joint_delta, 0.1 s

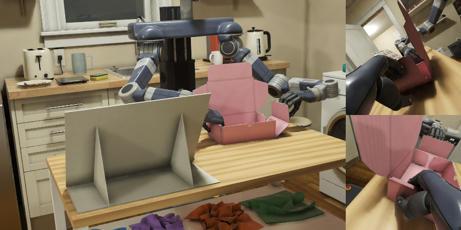R joints 35 61 -71 59 109 -94 -60, 461 -114 29, -44 17 -88, 3 98 18, 1, tips 21 44 120, 18 61 125, 4 59 124, -12 57 121, -28 60 108. L joints 43 52 -44 49 112 -103 -87, 510 206 72, -7 -67 -74, -5 75 -66, 46, tips 15 -16 124, 21 -77 125, 4 -77 125, -12 -78 121, -28 -80 109. Torso joints 483. Base. Camera 1920 -873 494, -90 37 -23, 39 92 -5

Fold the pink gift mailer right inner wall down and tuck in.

R497493497486501499503499t501527485i502477490m501491496r500497499l500500500 L469510502500510489519501t500500500i500499500m500500500r500500500l500500500 B500500500
